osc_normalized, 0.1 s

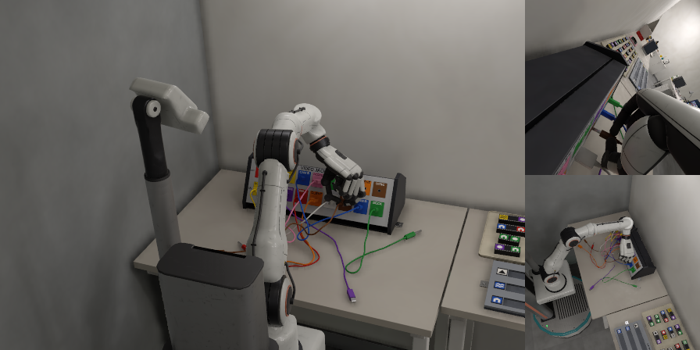R 617 -27 88, -29 2 -96, 2 -100 -3, 0, tips 25 52 155, 26 79 157, 9 65 88, -15 61 79, -32 60 72. Base. Camera -1006 -510 1178, 79 36 -50, 38 -92 -7

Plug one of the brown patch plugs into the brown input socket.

[0.010, -0.001, -0.005, 0.000, 0.000, 0.000, 1.00, 0.000, 0.000, 0.000, 0.000, 0.000, 0.000, 0.000, 0.000, 0.000, 0.000, 0.000, 0.000, 0.000, 0.000, 0.000, 0.000, 0.000, 0.000]
